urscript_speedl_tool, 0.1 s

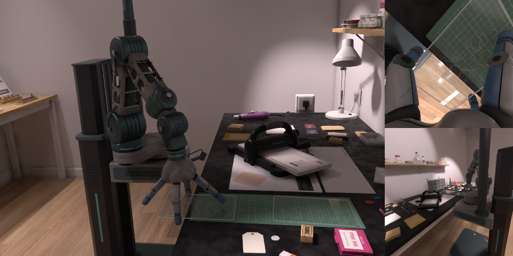R -53 529 1001, 7 100 -1, -16 0 -99, 156, tips 0 -87 158, 124 0 138, 0 88 158, -124 0 138. Base. Camera 534, -1 27 96, 100 5 0

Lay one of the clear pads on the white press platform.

speedl(in_tool([0.000, 0.000, 0.000, 0.00, 0.00, 0.00]), a=5)
rq_move(36)
set_thumb([0.000, 0.019, 0.002])
set_index([0.000, 0.000, 0.000])
set_middle([0.000, 0.099, 0.001])
set_ring([0.000, 0.000, 0.000])
set_base([0.000, 0.000, 0.00])
